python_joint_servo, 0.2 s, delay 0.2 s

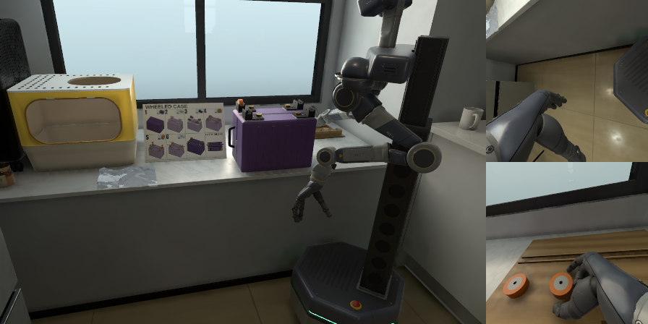R joints 75 47 -70 37 103 -23 -7, 546 -591 699, 59 38 -71, 54 -84 0, 44, tips 15 6 124, 15 88 126, 6 43 74, -10 40 66, -22 39 60. L joints -13 -57 17 129 0 -63 -1, 127 305 703, -44 26 -86, -90 -4 44, 96, tips 15 12 123, 21 -106 124, 4 -106 125, -13 -107 122, -28 -104 102. Torso joints 528. Base. Camera -150 1357 1392, 44 -80 -41, -87 -50 3
right.servo_j([1.308, 0.821, -1.215, 0.652, 1.798, -0.401, -0.126])
right.gripper.move(0.044)
right.move_thumb(0.015, 0.006, 0.124)
right.move_index(0.015, 0.088, 0.126)
right.move_middle(0.006, 0.043, 0.074)
right.move_ring(-0.010, 0.040, 0.066)
right.move_little(-0.022, 0.039, 0.060)
left.servo_j([-0.228, -0.996, 0.297, 2.249, 0.000, -1.097, -0.020])
left.gripper.move(0.096)
left.move_thumb(0.015, 0.012, 0.123)
left.move_index(0.021, -0.106, 0.124)
left.move_middle(0.004, -0.106, 0.125)
left.move_ring(-0.013, -0.107, 0.122)
left.move_little(-0.028, -0.104, 0.102)
torso.move(0.528)
base.move(0.000, 0.000, 0.000)

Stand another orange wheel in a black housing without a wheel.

right.servo_j([1.305, 0.819, -1.206, 0.644, 1.804, -0.404, -0.141])
right.gripper.move(0.038)
right.move_thumb(0.015, 0.010, 0.124)
right.move_index(0.015, 0.084, 0.126)
right.move_middle(0.006, 0.043, 0.073)
right.move_little(-0.021, 0.039, 0.059)
